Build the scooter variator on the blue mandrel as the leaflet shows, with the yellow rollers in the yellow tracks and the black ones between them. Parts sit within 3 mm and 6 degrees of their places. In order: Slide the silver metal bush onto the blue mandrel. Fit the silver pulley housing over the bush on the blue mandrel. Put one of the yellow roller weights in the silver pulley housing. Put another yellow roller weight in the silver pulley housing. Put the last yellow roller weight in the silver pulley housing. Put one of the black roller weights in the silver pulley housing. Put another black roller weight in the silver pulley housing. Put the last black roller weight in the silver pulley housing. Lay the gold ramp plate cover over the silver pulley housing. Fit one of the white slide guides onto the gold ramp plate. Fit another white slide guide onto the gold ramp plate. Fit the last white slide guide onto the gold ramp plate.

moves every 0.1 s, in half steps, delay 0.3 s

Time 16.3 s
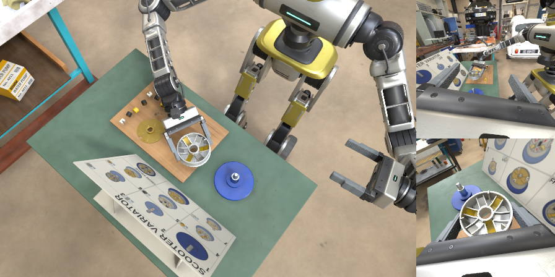C567 R495733338540555426412500452101e460699449 L579675314417507556555530578110e645712339

R582496452500484500500
R569498461499488502500
R548500473500492500500
R529500483500494500500
R516502491
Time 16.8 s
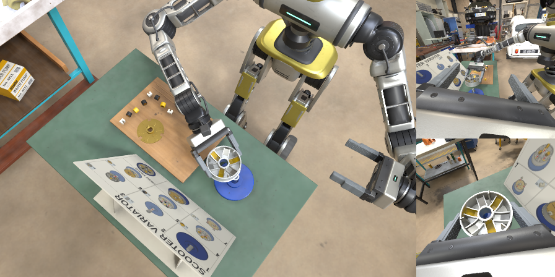C567 R520727322552555434421500438101e467700425 L579675313417507556555530578110e645712339

R508504496498498499500
R504504498
hold
hold
R499498502
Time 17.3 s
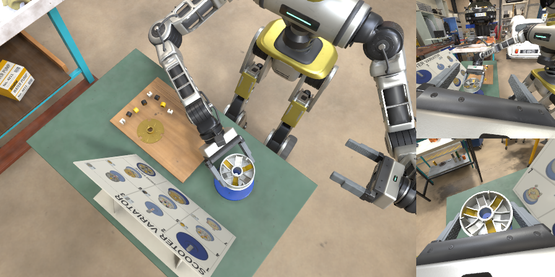C567 R526728319554555436424500435101e470700421 L579675314417507556555530578110e645712339

hold
hold
hold
R500512500
R500526500
R502534501
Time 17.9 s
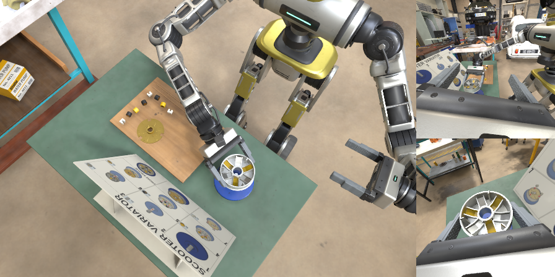C567 R527728319555554436424500435101e470701421 L579675314417507556555530578110e645712339

R502530501
R500524500
R499518502
R499524502
R498530499
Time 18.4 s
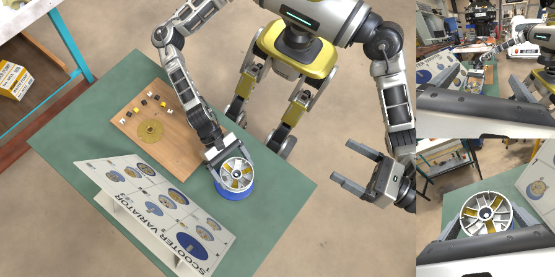C567 R527735319555554436424500435101e472704421 L579675314417507556555530578110e645712339

R500530500
R502522501
R500510500
R500502500
hold
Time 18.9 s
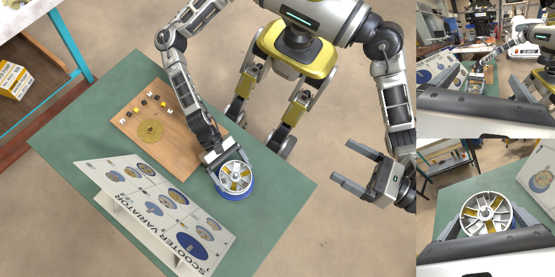C567 R527743319555554436424500435101e474707422 L579675313417507556555530578110e645712339

hold
R500500500500500500510
hold
hold
hold
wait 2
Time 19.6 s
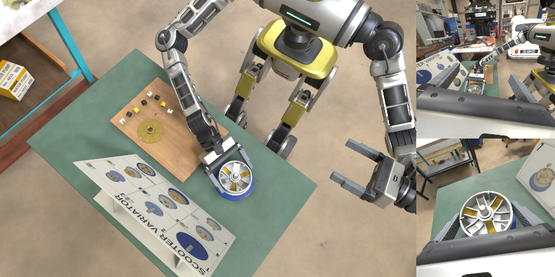C567 R527743319555554436424500435110e474708422 L579675314417507556555530578110e645712339

R495478507
R487456515
R471442531505496503500
R458444546510490510500
R446466560516486516500
R439496570521482519500
R435510572523480523500
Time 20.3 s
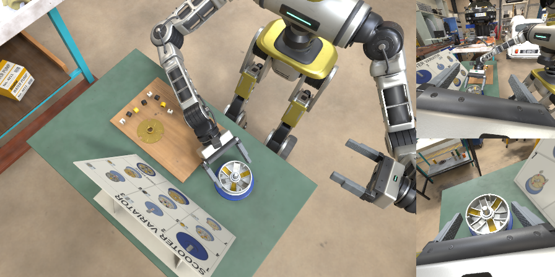C567 R524736322555556437425500434110e470703425 L579675314417507556555530578110e645712339

R435514572522480525460
R435514572522480525460
R435514572520478524460
R435512572519478525460
R435512572518480527460
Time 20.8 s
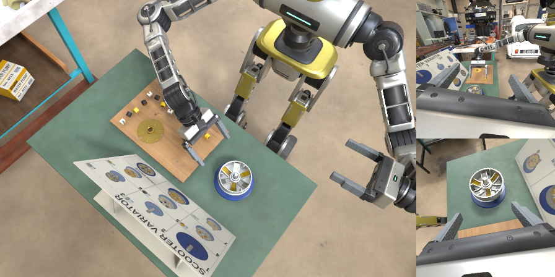C567 R506733343549577459437500422092e460692435 L579675314417507556555530578110e645712339

R435514572517480529488
R433514571517480529500
R435512572514480529500
R435512572514480529500
R436512570512482528500e491474538
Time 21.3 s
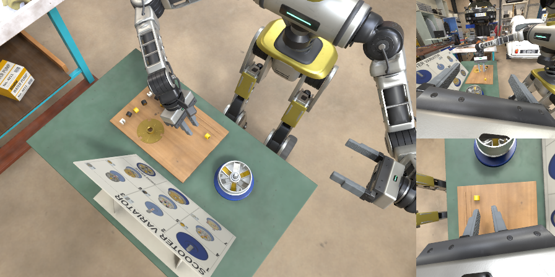C567 R490736360536591479451500413026e456686442 L579675314417507556555530578110e645712339

R439512567510482527500
R447510558509484526500
R458508546508486520500
R471506531505490513500
R481504521503494510500
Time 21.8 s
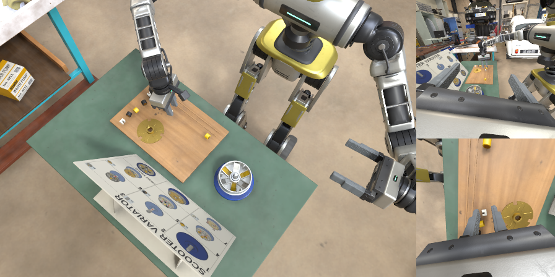C567 R473739380513599495468500405026e454680453 L579675314417507556555530578110e645712339

R489502512
R494502505500500503500
R498502503
hold
hold
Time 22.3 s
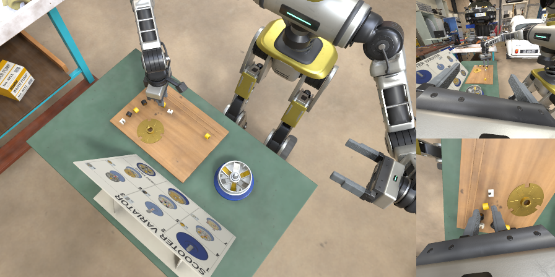C567 R465741388501600500475500403026e453679459 L579675314417507556555530578110e645712339

hold
hold
R498518499
R497536498
R498538499
R500530500
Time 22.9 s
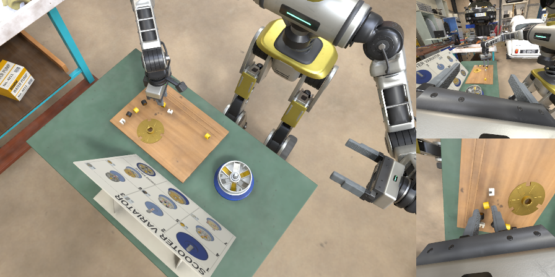C567 R465741388500600500475500403026e454679459 L579675314417507556555530578110e645712339

R500516500
hold
hold
R500500500500498500486
hold
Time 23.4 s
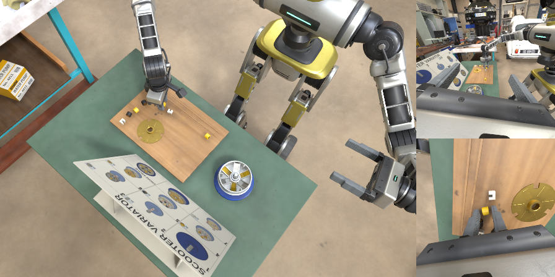C567 R464749388500600500475500403026e454682458 L579675314417507556555530578110e645712339

hold
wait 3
R500476500
R501452498500502500500
R512432486500510497500
R523424470499518494500
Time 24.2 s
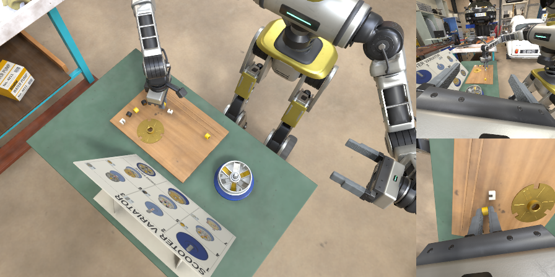C567 R464749388500600500476500403014e454682458 L579675314417507556555530578110e645712339

R535438454497524493500
R545464443497530493500
R550482440497534493500
R550492440496536492500
R548496438494536491500
